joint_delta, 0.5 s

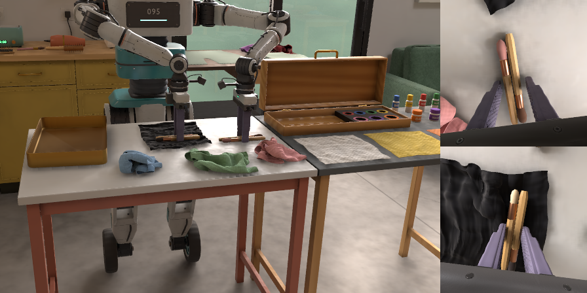R joints 90 0 -114 79 -85 66 -13, 440 40 26, 0 0 -100, 100 1 0, 29. L joints 87 49 -112 97 85 -67 -41, 461 272 16, 0 0 -100, -100 0 0, 44. Torso joints 387. Base. Camera 2111 -300 618, -90 27 -35, 27 96 3

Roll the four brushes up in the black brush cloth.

R490499496493496494497496 B500500500
